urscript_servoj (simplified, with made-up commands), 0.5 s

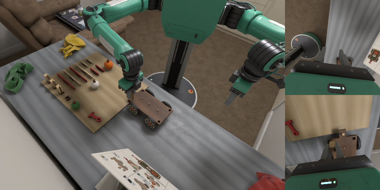R joints 88 30 -87 85 -92 92 -14, 657 -140 102, -1 0 -100, -93 36 1, 19. L joints 96 46 -80 93 95 -103 -63, 620 265 230, 1 -2 -100, 93 -37 1, 46. Torso joints 556. Camera 1125 46 724, -61 -17 -78, -34 94 6
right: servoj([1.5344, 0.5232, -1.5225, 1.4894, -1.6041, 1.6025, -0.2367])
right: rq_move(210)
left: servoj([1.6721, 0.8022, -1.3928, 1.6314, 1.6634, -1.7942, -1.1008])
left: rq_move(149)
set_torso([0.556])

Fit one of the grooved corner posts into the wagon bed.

right: servoj([1.5248, 0.5229, -1.5269, 1.4901, -1.6121, 1.5929, -0.2354])
right: rq_move(255)
